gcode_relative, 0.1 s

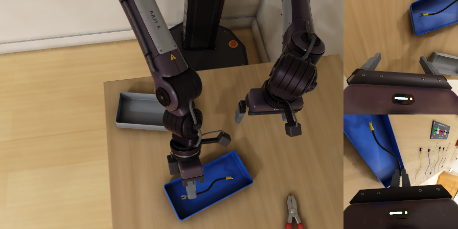R 777 -158 88, 59 9 -80, 79 11 60, 6. L 613 31 142, 0 0 -100, 0 -100 0, 110. Camera 893 -220 857, -39 3 -92, 6 100 1

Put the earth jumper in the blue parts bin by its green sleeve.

T1 G91 G1 X-0.2 Y0.0 Z-14.3 A0.1 B0.1 C0.0 S0.0
